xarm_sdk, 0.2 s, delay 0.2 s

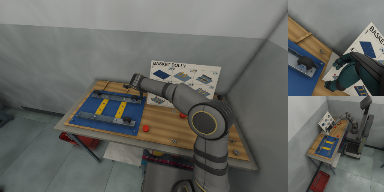R 511 272 1008, 3 3 -100, 98 -21 2, 43, tips 12 11 105, 20 67 105, 5 67 105. Base. Head 11 45. Camera 19 172 1495, 69 14 -71, 19 -98 0
arm.set_servo_cartesian([511.4, 272.4, 1008.0, 178.6, -2.3, 78.1])
arm.set_gripper_position(451)
arm.move_thumb(12.1, 11.3, 104.6)
arm.move_index(19.8, 66.7, 105.3)
arm.move_middle(5.3, 66.6, 105.4)
base.move(0.0, 0.0, 0.0)
head.move(11.1, 45.0)

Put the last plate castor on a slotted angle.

arm.set_servo_cartesian([511.4, 272.5, 1008.0, 178.6, -2.2, 78.1])
arm.set_gripper_position(453)
arm.move_thumb(12.2, 10.8, 104.2)
arm.move_index(19.9, 67.1, 105.3)
arm.move_middle(5.2, 66.5, 105.3)
base.move(0.0, -48.0, 0.0)
